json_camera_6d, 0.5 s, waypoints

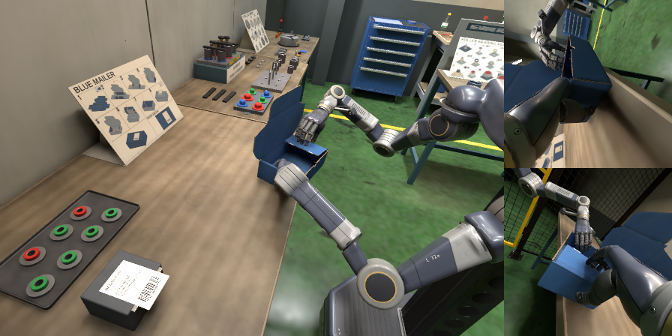R 221 -99 1073, -35 91 22, -49 2 -87, 65, tips 15 7 124, 21 86 126, 4 87 125, -13 87 122, -28 89 109. L 85 52 945, -46 35 82, -60 55 -57, 7, tips 17 -45 124, 21 -66 124, 4 -68 124, -12 -68 122, -28 -70 109. Base. Camera 1481, 8 -79 -61
{"right": {"position": [0.221, -0.099, 1.073], "rotation": [0.798, 0.413, -0.440, -0.492, 0.022, -0.870], "gripper": 0.065, "thumb": [0.015, 0.007, 0.124], "index": [0.021, 0.086, 0.126], "middle": [0.004, 0.087, 0.125], "ring": [-0.013, 0.087, 0.122], "little": [-0.028, 0.089, 0.109]}, "left": {"position": [0.085, 0.052, 0.945], "rotation": [0.651, 0.757, 0.044, -0.604, 0.553, -0.574], "gripper": 0.007, "thumb": [0.017, -0.045, 0.124], "index": [0.021, -0.066, 0.124], "middle": [0.004, -0.068, 0.124], "ring": [-0.012, -0.068, 0.122], "little": [-0.028, -0.070, 0.109]}, "base": [0.000, 0.000, 0.000]}

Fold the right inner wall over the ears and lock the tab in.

{"right": {"position": [0.226, -0.071, 1.105], "rotation": [0.794, 0.415, -0.444, -0.572, 0.264, -0.777], "gripper": 0.064, "thumb": [0.015, 0.007, 0.125], "index": [0.021, 0.086, 0.126], "middle": [0.004, 0.086, 0.125], "ring": [-0.013, 0.087, 0.122], "little": [-0.028, 0.089, 0.109]}, "left": {"position": [0.085, 0.054, 0.947], "rotation": [0.646, 0.762, 0.050, -0.608, 0.553, -0.570], "gripper": 0.000, "thumb": [0.016, -0.057, 0.119], "index": [0.021, -0.064, 0.124], "middle": [0.004, -0.068, 0.124], "ring": [-0.012, -0.065, 0.121], "little": [-0.028, -0.069, 0.109]}, "base": [0.000, 0.000, 0.000]}
